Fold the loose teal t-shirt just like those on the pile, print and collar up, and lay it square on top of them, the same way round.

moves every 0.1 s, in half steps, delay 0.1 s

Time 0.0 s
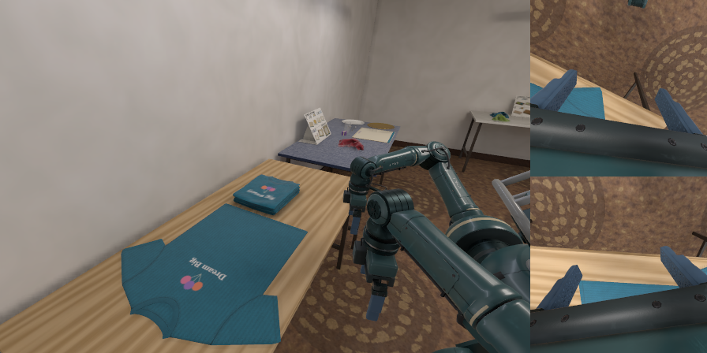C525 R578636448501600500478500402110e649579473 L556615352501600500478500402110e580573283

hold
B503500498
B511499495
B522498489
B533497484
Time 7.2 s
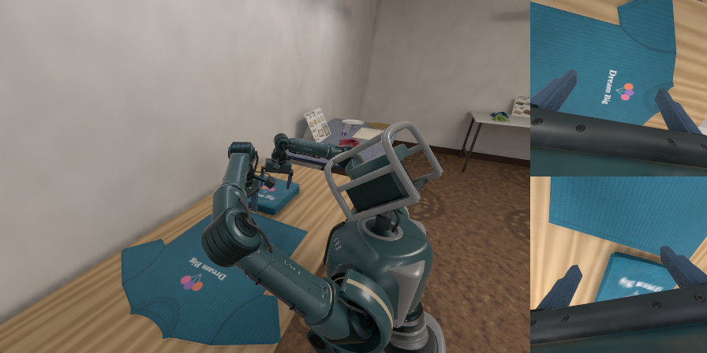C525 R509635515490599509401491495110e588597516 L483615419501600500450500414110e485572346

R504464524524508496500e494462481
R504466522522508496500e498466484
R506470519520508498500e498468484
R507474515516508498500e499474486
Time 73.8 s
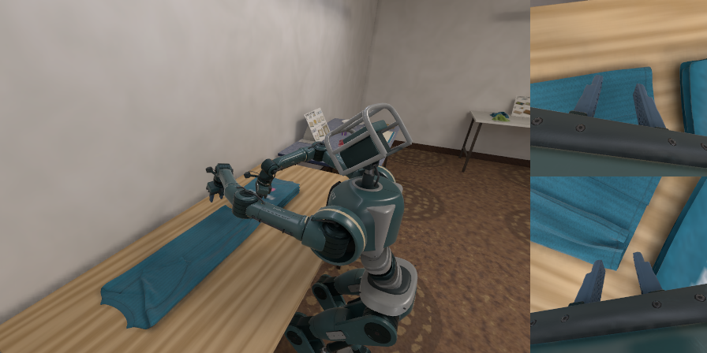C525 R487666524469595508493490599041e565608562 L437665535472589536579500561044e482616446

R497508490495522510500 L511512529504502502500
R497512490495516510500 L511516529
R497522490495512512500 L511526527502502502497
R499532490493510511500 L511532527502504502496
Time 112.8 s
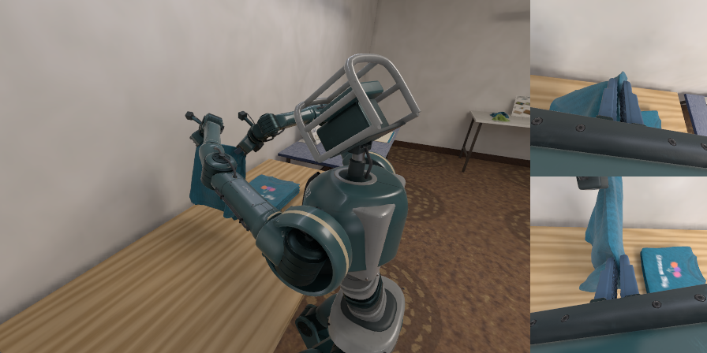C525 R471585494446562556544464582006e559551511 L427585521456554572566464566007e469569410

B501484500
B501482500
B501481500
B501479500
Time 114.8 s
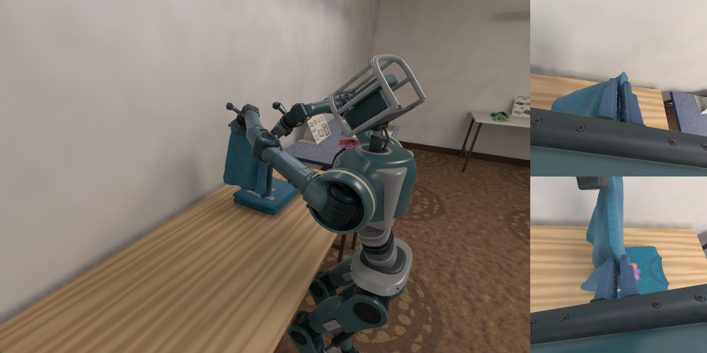C525 R503585546446562556544464582006e590551563 L458585573456554572565464567007e500569462

B502460500
B502460500
B502460500
B503459500
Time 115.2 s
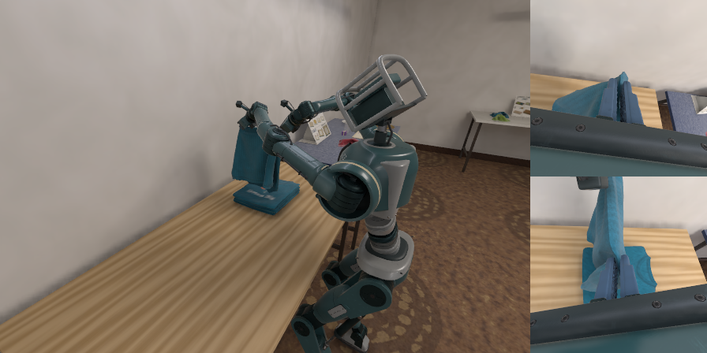C525 R512585560446562556544464582006e599551578 L467585588456554572565464567007e509569477

B503459500
B502459500
B502460500
B502460501
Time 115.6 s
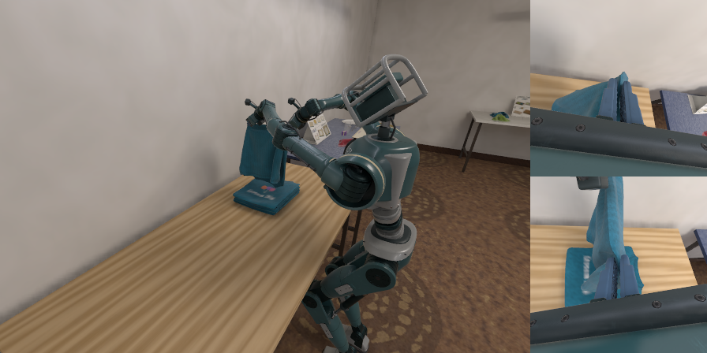C525 R521585576446562556544464582006e608551594 L476585604456554572565464567007e518569492

B502460501
B502461500
B502461500
B502462500
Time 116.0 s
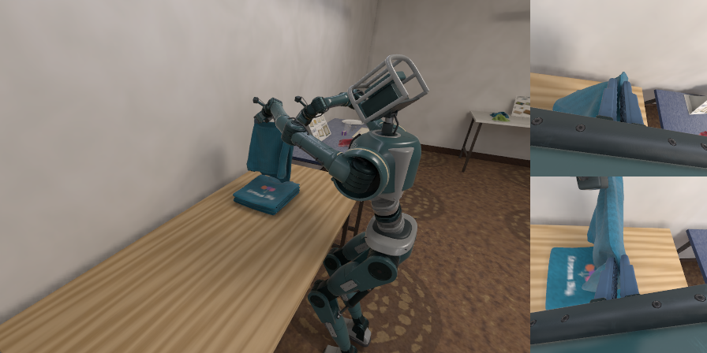C525 R530585591445562556544464582006e617551609 L485585618456554572565464567007e527569507

B503462500
B503463500
B502464500
B501465500
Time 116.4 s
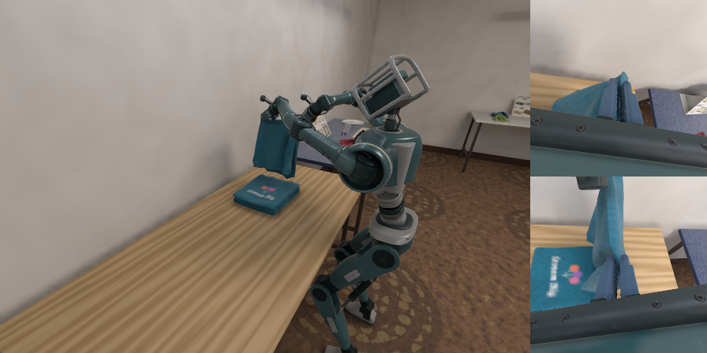C525 R538585605445562556544464582006e625551623 L494585633456554572565464567007e536569521

B502466500
B502467501
B502469501
B502470500
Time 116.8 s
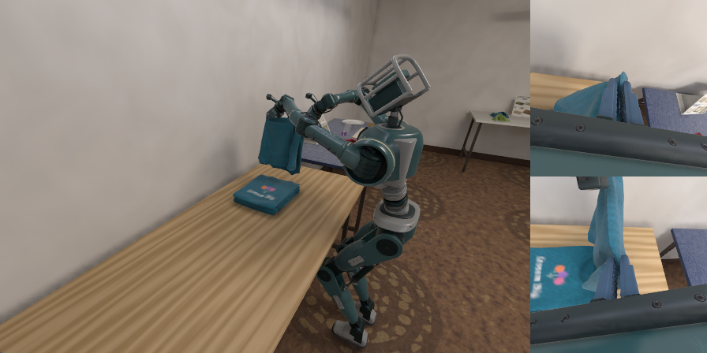C525 R546585618445562556544464583006e633551636 L501585645456554572565464567007e544569534

B502471500
B501472500
B501474500
B501475500
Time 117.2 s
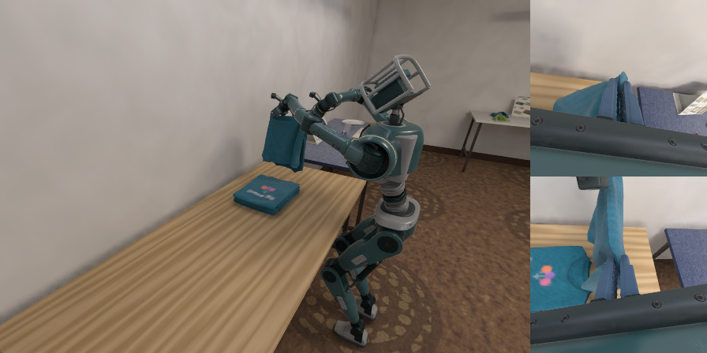C525 R552585629445562556544464583006e639551647 L508585656456554572565464567007e550569545

B501477500
B501479500
B502480500
B502482500
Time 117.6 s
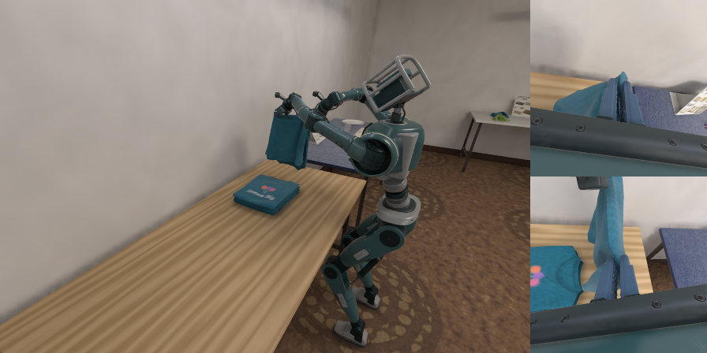C525 R558585637445562556544464583006e645551656 L513585665456554572565464567007e556569554

B501484500
B500486500
B500487500
B501489500
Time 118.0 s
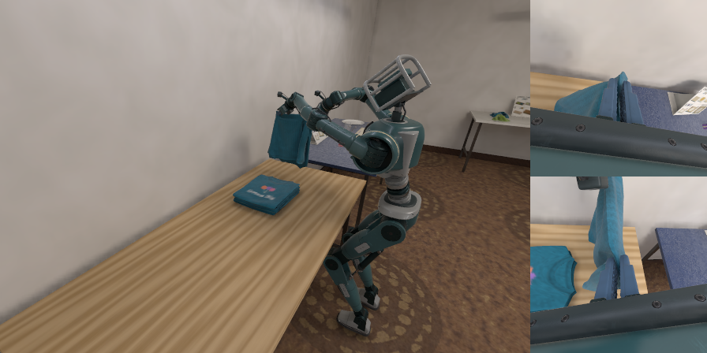C525 R561585644445562556544464583006e648551662 L517585671456554572565464567007e559569560

B501491500
B500493500
B500495500
hold
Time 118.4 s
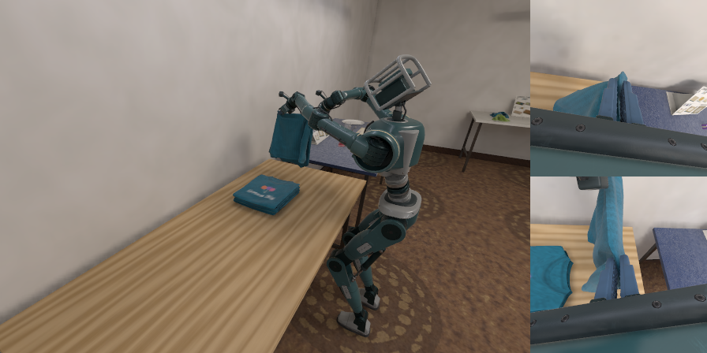C525 R563585647445562556544464583006e650551665 L519585675456554572565464567007e561569564

hold
hold
hold
hold
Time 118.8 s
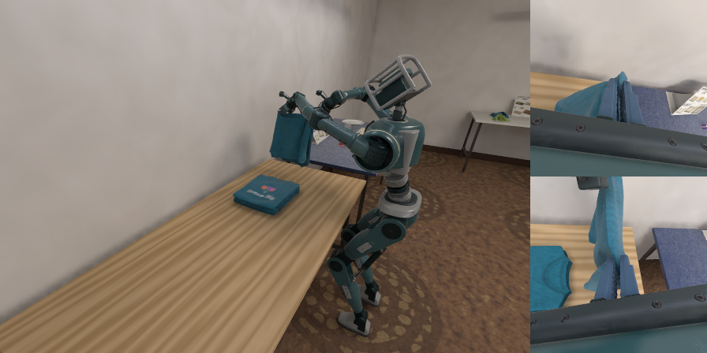C525 R564585648445562556544464583006e651551666 L519585675456554572565464567007e562569564

hold
hold
R500500500 L500500500
hold
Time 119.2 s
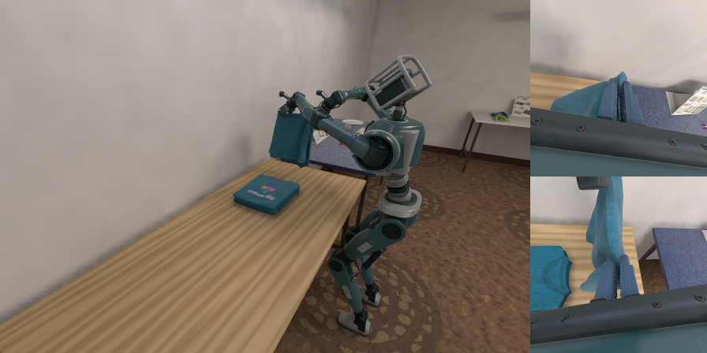C525 R564585648445562556544464583006e651551666 L519585675456554572565464567007e562569564

hold
hold
hold
hold
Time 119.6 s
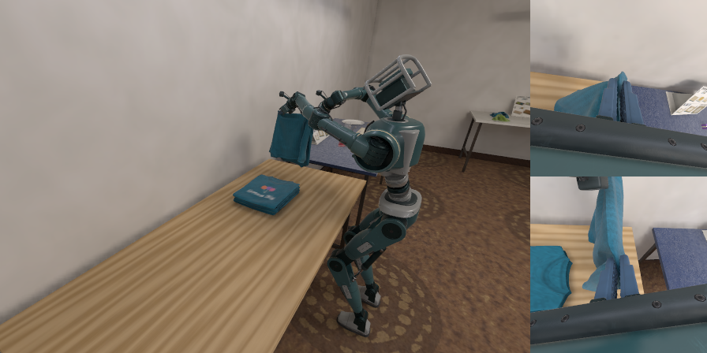C525 R564585648445562556544464583006e651551666 L519585675456554572565464567007e562569564

hold
hold
hold
hold
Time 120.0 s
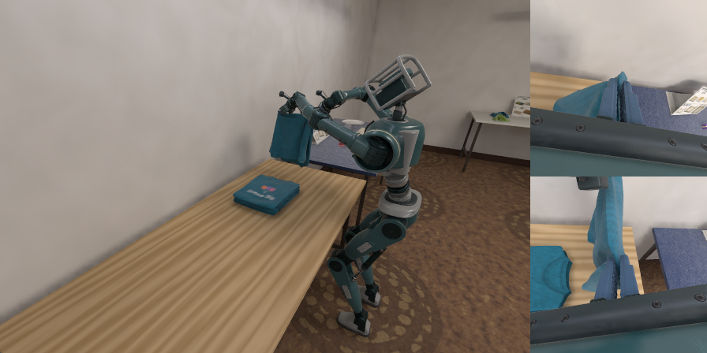C525 R564585648445562556544464583006e651551666 L519585675456554572565464567007e562569564

hold
hold
hold
hold
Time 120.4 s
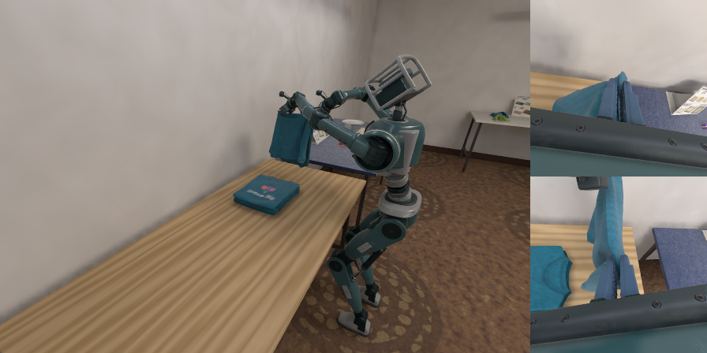C525 R564585648445562556544464583006e651551666 L519585675456554572565464567007e562569564

hold
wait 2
L500502500
R502510498498500500500 L500512500498500500500
R502524498496500498500 L500524498496502500500
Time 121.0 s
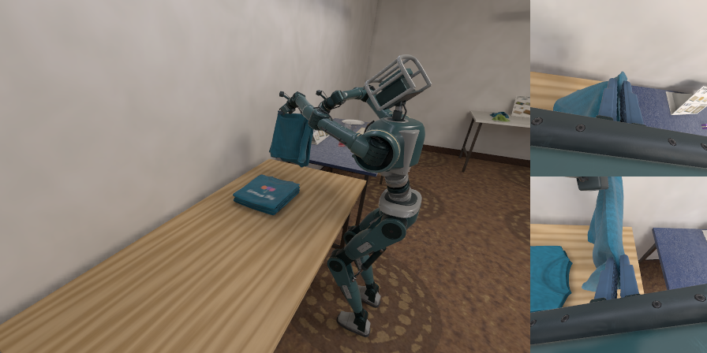C525 R564585648445562556544464583006e651551666 L519585675456554572565464567007e561569564

R500536498494500497500 L500536498494502499500
R500542496492500497500 L498542498492502499500
R500544496492500497500 L500544498490502499500
R500542496492500497500 L500540498490502499500
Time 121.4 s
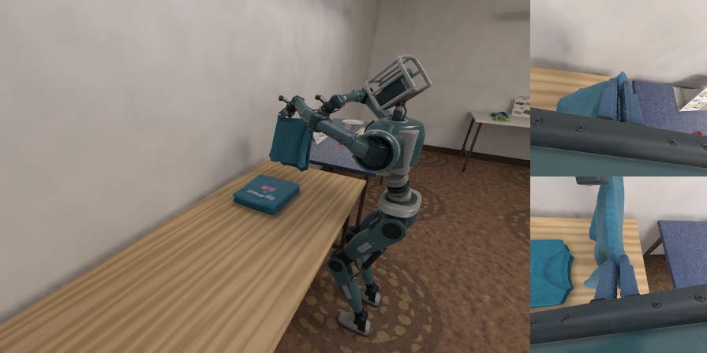C525 R564593647447566553543467584006e650554667 L519593675458558569566467568007e561571564

R501538494492500497500 L500538498490502499500
R499536494492500497500 L498538496490502499500
R499534494492498497500 L499536494492502499500
R497532492494498497500 L497534492492502499500
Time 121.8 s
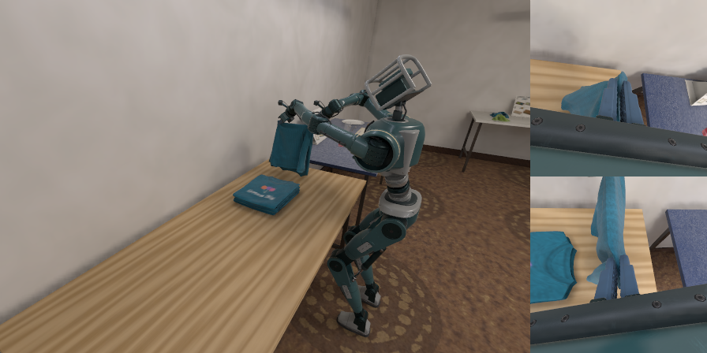C525 R564602646448570549542472586006e648558669 L519602674459564565567472569007e561575566

R495532487494500497500 L493532489492502499500
R493530485494500497500e486506497 L493530487492502497500
R492528483492500497500e486504497 L491528485492500497500
R492528481492498497500 L490528481492500499500
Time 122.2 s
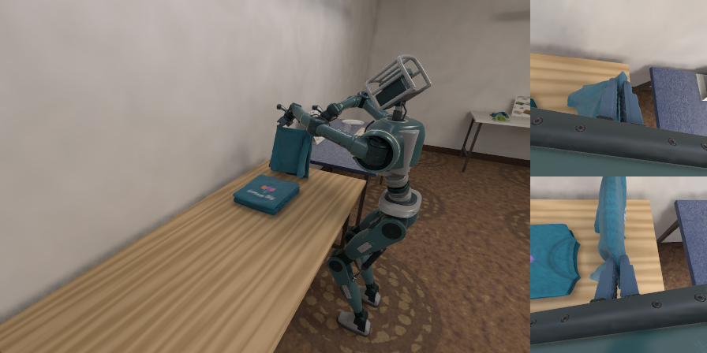C525 R562609643449573545541475588006e646561669 L518609671461568562567475569007e560577565

R490528479494498497500 L488526479492502499500
R488524479494500497500 L486524479492502499500
R492516483 L490516483
R495508489496500500500 L493510489496500500500
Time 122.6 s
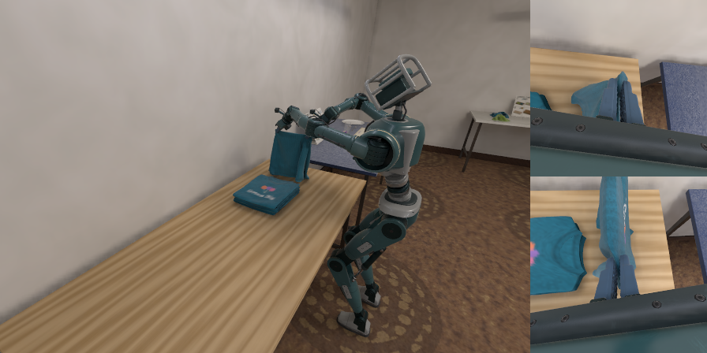C525 R560615639451577541540478589006e642563668 L515614667462572558568479570007e558579563

R496504496 L498504496
L500502500
R500500498
hold
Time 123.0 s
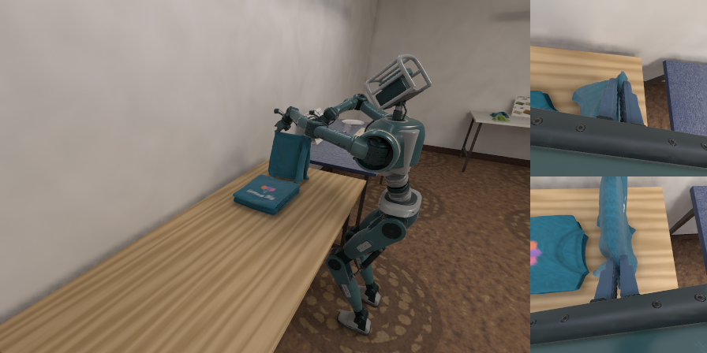C525 R559615638451577540540479589006e641564668 L515615666462573557568479571007e557579562

hold
hold
hold
B500503500
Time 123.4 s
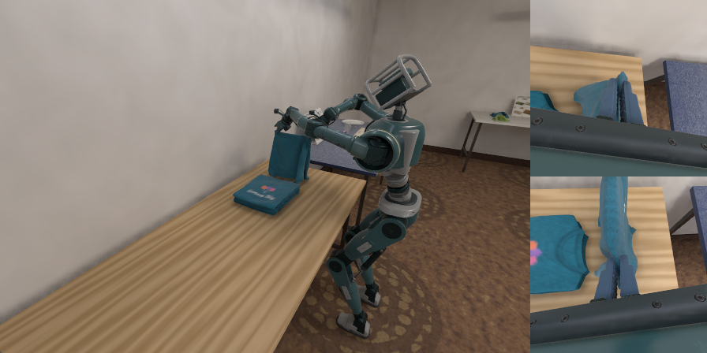C525 R559615638451577540540479589006e640564668 L515615666462573557568479571007e557579562

B499508500
B499514500
B499520500
B498526500
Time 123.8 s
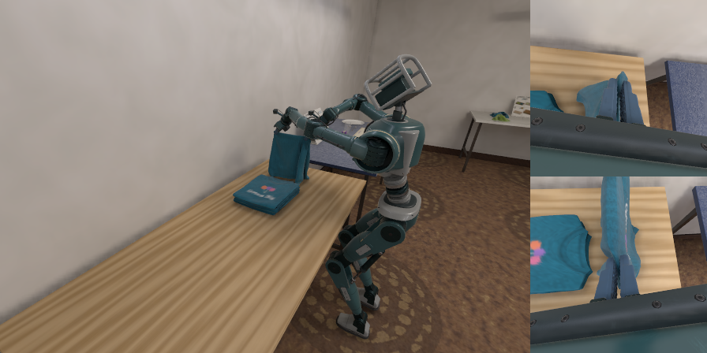C525 R557615634450577540540479589006e639564665 L513615662462573557568480571007e555579560

B498530500
B498532500
B498534500
L500500500 B498535500
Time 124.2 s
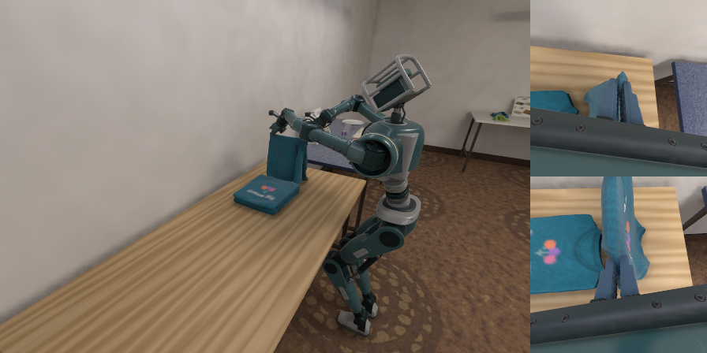C525 R550615623450577540540479589006e633564654 L506615651462573557568479571007e549579549

B498534500
B497533500
B497530500
B498527500
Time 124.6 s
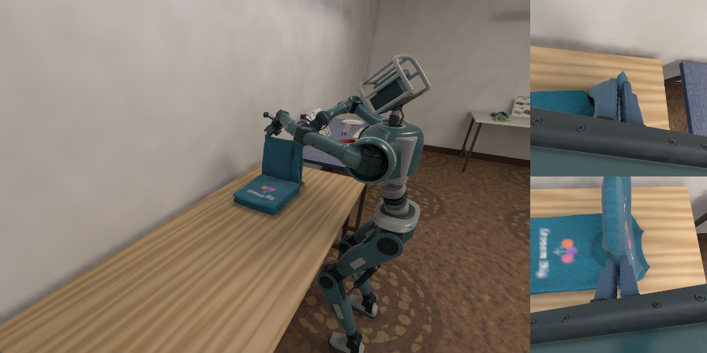C525 R543615610451577540540479589006e625564641 L499615638462573558568479571007e541579536

B499522500
B499517500
B499511500
B500505500
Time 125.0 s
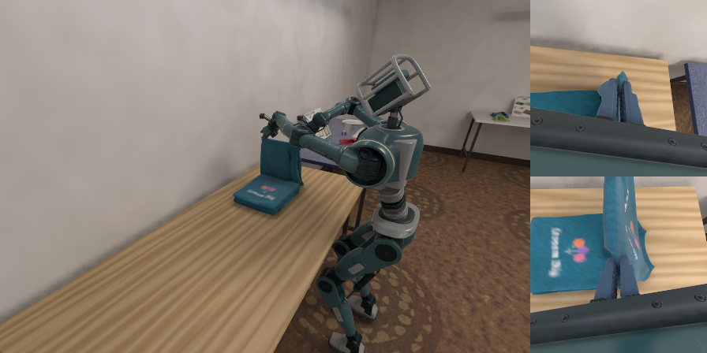C525 R538615602451577540540479589006e620564632 L494615630462573558568479571007e536579527

hold
hold
hold
hold
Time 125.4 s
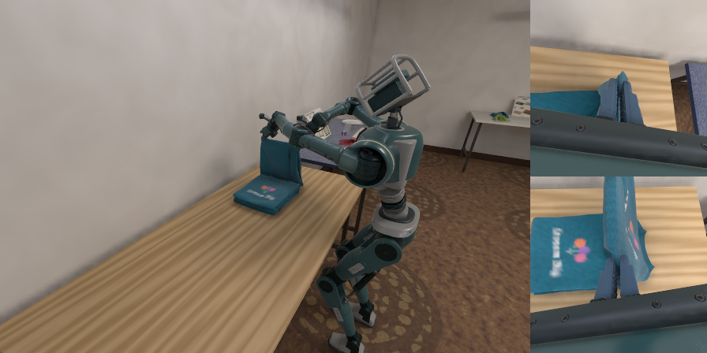C525 R538615602451577540540479589006e619564631 L494615630462573558568479571007e535579526

hold
hold
hold
R497506492 L497506492
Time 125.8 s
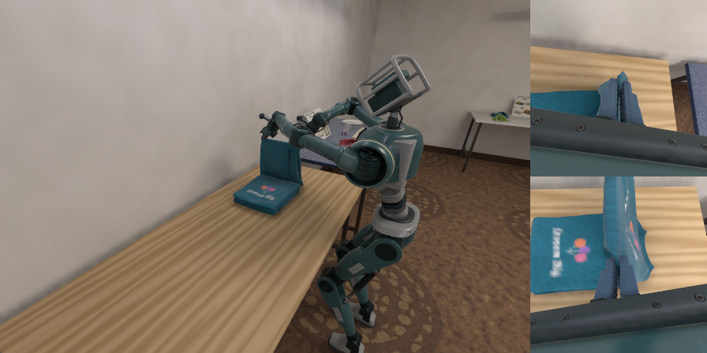C525 R538615602451577540540479589006e619564631 L494615630462573558568479571007e536579526

R492514483498500500500 L492514483498500500500
R486522475496498498500 L484522474496500500500
R483524470494498497500 L483526472494500499500
R483526470 L481526470
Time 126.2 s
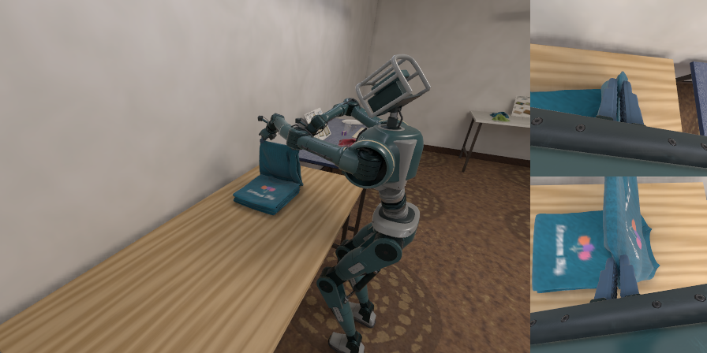C525 R536619598451578538539481590006e616565630 L492619625462574556568481571007e533580523

R483526470496500500500 L483526470496500500500
R483526468494498499500 L483528468494500499500
R485526468 L483528470494500501500
R485526470496500500500 L483528470494500501500
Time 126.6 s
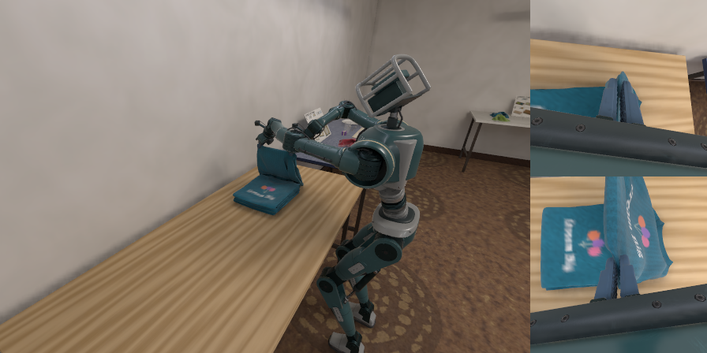C525 R532625591451580535539484591006e610568627 L488625619462576553568483572007e528582518

R483526470494500497500 L483528470494500499500
R483526468494498497500 L483526468
R483526468496498500500 L483526470496500500500
R483528468496498500500 L483528470494500499500
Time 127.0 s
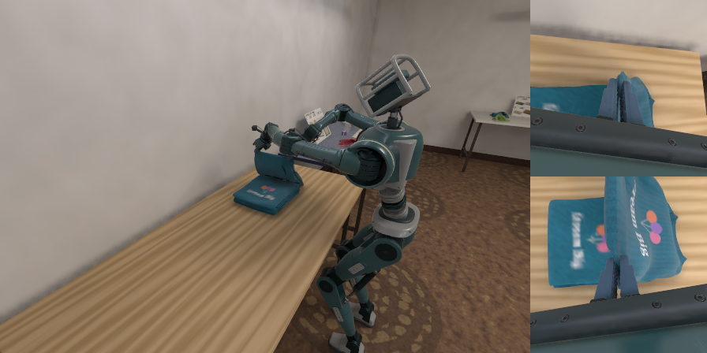C525 R528631584452582532538486592006e604572623 L484631612462578551568486572007e525583512

R483528470496498500500e478512482 L483528470494500499500
R485528470494500499500e478510480 L483528470496500500500
R483526468494500499500 L481526468496498502500
R483526468496498498500 L483528468494500501500
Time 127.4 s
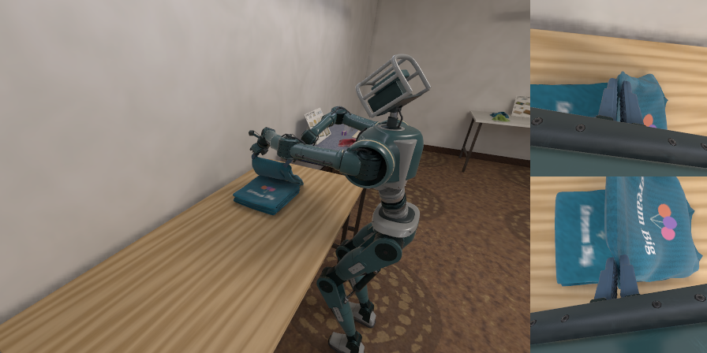C525 R525637578453583529537489592006e599575619 L480637606462579548568488573007e522586508

R483526470496498498500 L483528470494500499500
R485528470494498499500 L483528470494500499500
R485528470494498499500 L483528470
R485526470496500500500 L483526472496500502500
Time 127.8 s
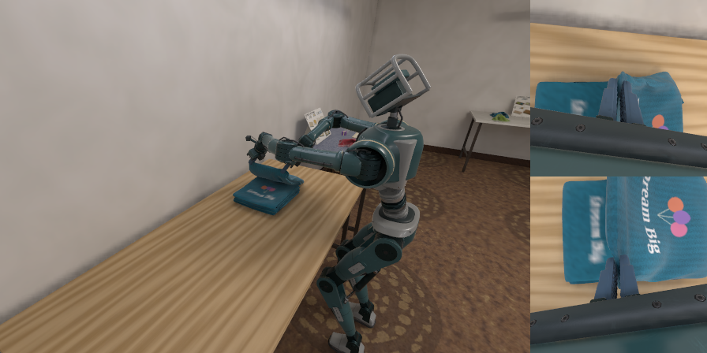C525 R521643571453585526536492593006e594579614 L477643599462581544567491573007e520588504

R485526470496500500500 L483526472494498501500
R485528470494498499500 L485528472494500499500
R485526472494498499500 L485528472494500499500
R485526472494498497500 L485526472494500499500
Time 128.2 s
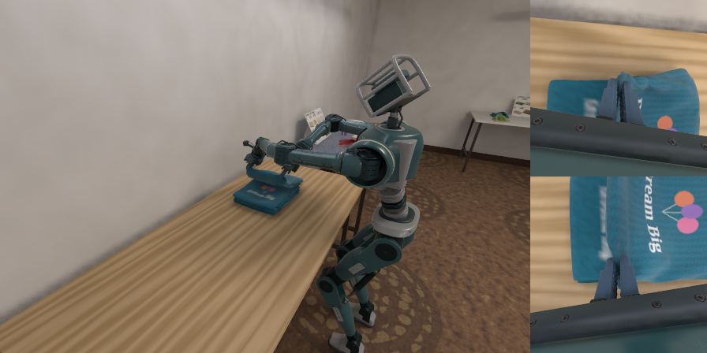C525 R517649565454586523536494593006e590583609 L473649593462583541567494574007e518590501

R485526472 L485526472494500501500
R487526473494500499500 L485526472496498502500
R487526473494500499500 L484526474496498500500
R486526475494498499500 L486526477494500499500
